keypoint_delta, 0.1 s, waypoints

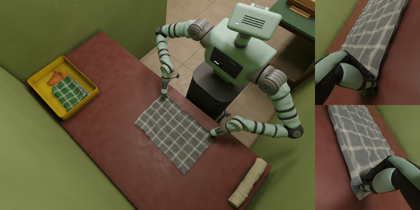R 63 1158 585, -1 100 -2, -23 -3 -97, 0, tips 12 36 105, 18 41 105, 5 36 104. L 360 1162 306, -2 100 0, 96 2 29, 0, tips 12 -31 106, 15 -43 105, 3 -41 106. Base. Camera 1178, 1 91 40, 100 -1 0

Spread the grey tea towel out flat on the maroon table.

R499501500501500502502500502t503519492i498487494m500495497 L500501500502500500502500500t503478491i502514494m501506495 B500500500
